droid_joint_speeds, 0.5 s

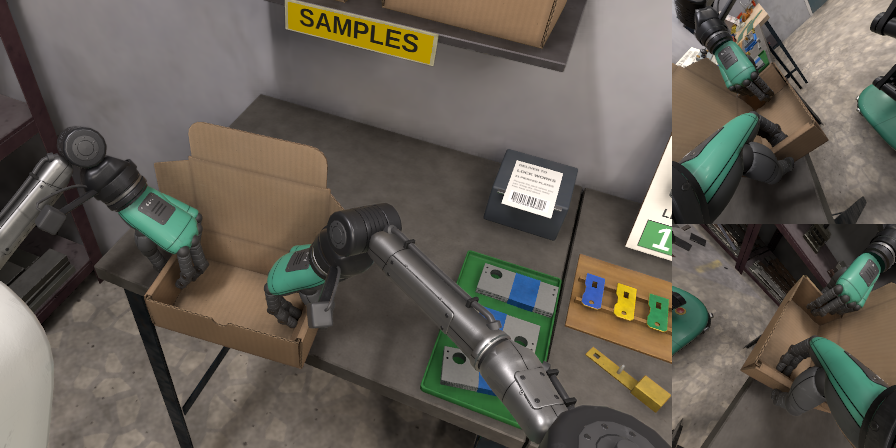R joints 84 30 -89 87 94 -60 -44, 503 -10 877, 11 -15 -98, -7 98 -16, 26, tips 14 23 124, 23 64 124, 7 64 124, -10 43 55, -22 42 51. L joints 32 26 -10 96 66 -99 -59, 485 185 884, 2 1 -100, -12 99 1, 5, tips 15 -36 123, 23 -56 124, 6 -56 124, -10 -44 55, -22 -42 51. Torso joints 261. Base. Camera 80 -227 1549, 64 27 -71, 42 -91 3

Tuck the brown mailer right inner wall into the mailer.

[0.07, -0.03, -0.08, 0.05, -0.11, 0.00, 0.13, 0.92, 0.004, 0.031, -0.007, -0.002, -0.009, -0.001, -0.002, -0.013, -0.004, 0.001, -0.005, 0.011, 0.002, -0.004, 0.008, 0.00, 0.00, 0.00, 0.00, 0.00, 0.00, 0.00, 1.00, 0.000, 0.000, 0.000, 0.000, 0.000, 0.000, 0.000, 0.000, 0.000, 0.000, 0.000, 0.000, 0.000, 0.000, 0.000, 0.001, 0.000, 0.000, 0.000]
